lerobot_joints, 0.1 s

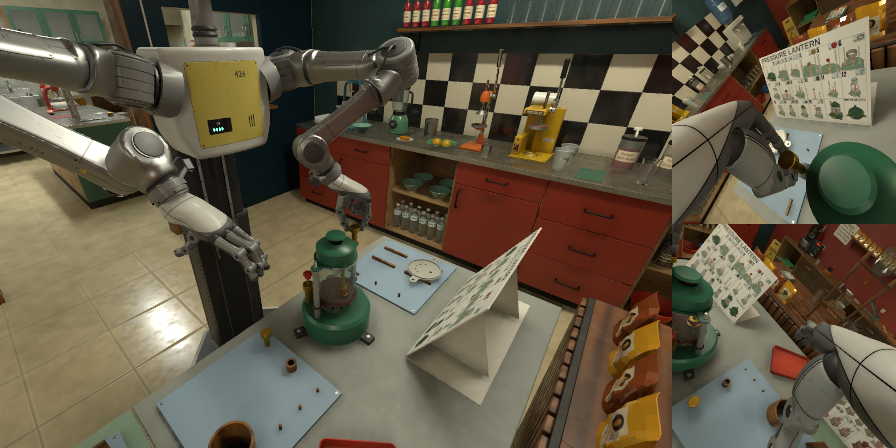R joints 94 89 -131 139 14 -35 90, 494 -288 343, 0 0 -100, 94 35 0, 104, tips 6 -38 115, 24 142 112, 6 143 112, -11 143 108. L joints 92 33 -110 127 62 -93 166, 520 78 283, 0 0 -100, -68 -74 0, 11, tips 16 -32 134, 16 -70 135, 7 -49 68, -12 -46 60. Torso joints 909. Base. Camera 980 -506 700, -59 65 -48, 74 67 0
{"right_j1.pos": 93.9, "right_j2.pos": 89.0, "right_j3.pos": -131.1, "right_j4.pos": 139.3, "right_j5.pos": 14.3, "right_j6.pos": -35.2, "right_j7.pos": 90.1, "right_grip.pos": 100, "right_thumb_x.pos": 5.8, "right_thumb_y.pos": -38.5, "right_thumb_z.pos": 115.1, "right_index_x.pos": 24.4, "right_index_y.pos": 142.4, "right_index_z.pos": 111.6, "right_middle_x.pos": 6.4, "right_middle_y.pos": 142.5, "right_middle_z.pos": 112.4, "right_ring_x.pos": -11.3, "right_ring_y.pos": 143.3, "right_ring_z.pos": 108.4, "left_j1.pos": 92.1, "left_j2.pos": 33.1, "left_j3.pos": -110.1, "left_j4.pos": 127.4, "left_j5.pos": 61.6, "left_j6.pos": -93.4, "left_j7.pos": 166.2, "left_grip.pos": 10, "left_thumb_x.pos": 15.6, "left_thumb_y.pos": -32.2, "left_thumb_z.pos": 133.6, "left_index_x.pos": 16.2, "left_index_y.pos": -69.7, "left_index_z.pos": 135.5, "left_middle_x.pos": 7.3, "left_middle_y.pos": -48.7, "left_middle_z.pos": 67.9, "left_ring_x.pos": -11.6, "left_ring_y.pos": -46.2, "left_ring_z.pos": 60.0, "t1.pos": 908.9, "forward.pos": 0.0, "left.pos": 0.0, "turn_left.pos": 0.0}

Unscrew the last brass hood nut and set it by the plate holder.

{"right_j1.pos": 93.9, "right_j2.pos": 89.1, "right_j3.pos": -131.1, "right_j4.pos": 139.3, "right_j5.pos": 14.3, "right_j6.pos": -35.1, "right_j7.pos": 90.1, "right_grip.pos": 100, "right_thumb_x.pos": 5.5, "right_thumb_y.pos": -39.0, "right_thumb_z.pos": 114.4, "right_index_x.pos": 24.5, "right_index_y.pos": 142.4, "right_index_z.pos": 111.6, "right_middle_x.pos": 6.7, "right_middle_y.pos": 141.9, "right_middle_z.pos": 113.0, "right_ring_x.pos": -11.2, "right_ring_y.pos": 142.8, "right_ring_z.pos": 107.8, "left_j1.pos": 92.1, "left_j2.pos": 32.5, "left_j3.pos": -109.8, "left_j4.pos": 126.8, "left_j5.pos": 62.3, "left_j6.pos": -93.8, "left_j7.pos": 166.5, "left_grip.pos": 0, "left_thumb_x.pos": 18.2, "left_thumb_y.pos": -54.4, "left_thumb_z.pos": 126.1, "left_index_x.pos": 19.4, "left_index_y.pos": -49.3, "left_index_z.pos": 128.9, "left_middle_x.pos": 7.2, "left_middle_y.pos": -48.8, "left_middle_z.pos": 67.9, "left_ring_x.pos": -11.6, "left_ring_y.pos": -46.2, "left_ring_z.pos": 59.9, "t1.pos": 908.9, "forward.pos": 0.0, "left.pos": -0.1, "turn_left.pos": 0.0}
